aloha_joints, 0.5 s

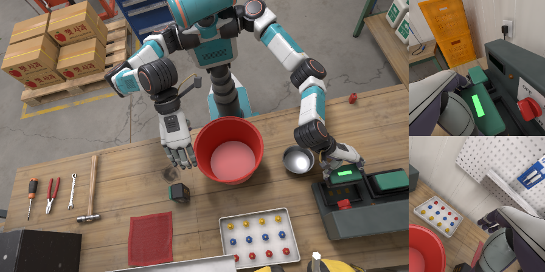R joints 120 24 -72 69 -106 97 -138, 639 -105 384, 0 0 -100, 100 0 0, 93, tips 15 -10 122, 21 103 119, 4 105 123, -13 105 119, -28 101 98. L joints 81 27 -46 63 14 -103 107, 740 343 139, 42 0 -91, 0 -100 0, 93, tips 14 9 122, 21 -103 119, 4 -101 124, -13 -104 119, -28 -97 101. Torso joints 315. Camera 925 39 1001, -44 -14 -89, 12 97 -22
[1.409, 0.473, -0.810, 1.100, 0.241, -1.804, 1.871, 1.00, 0.014, 0.009, 0.122, 0.021, -0.103, 0.119, 0.004, -0.101, 0.124, -0.013, -0.104, 0.119, -0.028, -0.097, 0.101, 2.103, 0.419, -1.265, 1.200, -1.842, 1.688, -2.408, 1.00, 0.015, -0.010, 0.122, 0.021, 0.103, 0.119, 0.004, 0.105, 0.123, -0.013, 0.105, 0.119, -0.028, 0.101, 0.098, 0.315]

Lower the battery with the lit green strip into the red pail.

[1.411, 0.476, -0.806, 1.114, 0.242, -1.820, 1.868, 0.87, 0.016, -0.033, 0.120, 0.020, -0.078, 0.123, 0.004, -0.094, 0.125, -0.012, -0.099, 0.120, -0.028, -0.097, 0.101, 2.102, 0.421, -1.265, 1.203, -1.842, 1.689, -2.407, 1.00, 0.015, -0.010, 0.122, 0.021, 0.103, 0.119, 0.004, 0.105, 0.123, -0.013, 0.105, 0.119, -0.028, 0.101, 0.098, 0.315]
